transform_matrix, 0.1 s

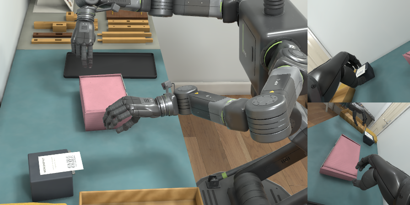R 641 -107 912, 0 3 -100, 12 99 3, 33, tips 15 23 124, 24 70 126, 7 71 125, -10 40 66, -21 39 59. L 566 279 915, 68 10 -73, -72 -10 -68, 34, tips 15 -22 124, 21 -70 125, 4 -71 125, -13 -71 122, -27 -74 110. Base. Camera 611 1386 1722, -12 -83 -55, -99 10 5
right matrix: -0.993 0.117 0.004 0.641 0.117 0.993 0.032 -0.107 0.000 0.033 -0.999 0.912; gripper: 0.033; thumb: 0.015 0.023 0.124; index: 0.024 0.070 0.126; middle: 0.007 0.071 0.125; ring: -0.010 0.040 0.066; little: -0.021 0.039 0.059
left matrix: 0.146 -0.723 0.676 0.566 -0.989 -0.103 0.103 0.279 -0.004 -0.683 -0.730 0.915; gripper: 0.034; thumb: 0.015 -0.022 0.124; index: 0.021 -0.070 0.125; middle: 0.004 -0.071 0.125; ring: -0.013 -0.071 0.122; little: -0.027 -0.074 0.110
base: 0.000 0.000 0.000

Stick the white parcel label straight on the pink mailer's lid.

right matrix: -0.999 -0.023 0.025 0.628 -0.023 1.000 0.003 -0.100 -0.025 0.003 -1.000 0.911; gripper: 0.029; thumb: 0.015 0.024 0.124; index: 0.024 0.068 0.126; middle: 0.007 0.070 0.125
left matrix: 0.163 -0.653 0.740 0.581 -0.987 -0.107 0.123 0.332 -0.002 -0.750 -0.662 0.914; gripper: 0.032; thumb: 0.015 -0.023 0.124; index: 0.021 -0.069 0.125; middle: 0.004 -0.070 0.125; ring: -0.013 -0.069 0.122; little: -0.027 -0.074 0.109
